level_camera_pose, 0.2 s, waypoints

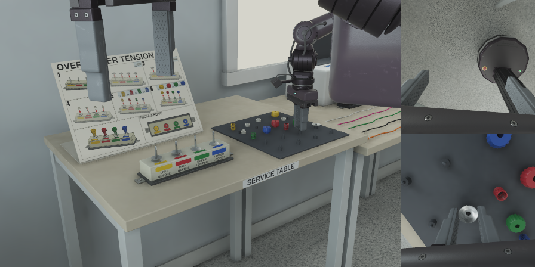R 305 423 1214, 0 100 0, -28 0 96, 26. L -72 87 423, 0 100 0, 44 0 90, 110. Base. Camera 1308, -1 34 94, 100 3 0
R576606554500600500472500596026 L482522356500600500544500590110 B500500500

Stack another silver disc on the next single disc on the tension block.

R573600552500600500472500596000
